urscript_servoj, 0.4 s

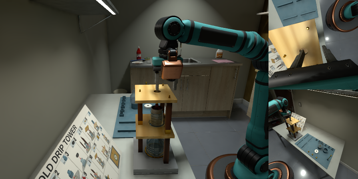R joints -27 2 78 0 100 -76, 595 266 347, 0 -1 -100, -98 -21 1, 60. Camera 586 912 562, 20 -92 -33, -98 -21 -2
servoj([-0.4647, 0.0296, 1.3657, -0.0078, 1.7508, -1.3194])
rq_move(115)

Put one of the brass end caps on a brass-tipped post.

servoj([-0.3462, 0.0010, 1.3535, -0.0086, 1.7876, -1.2971])
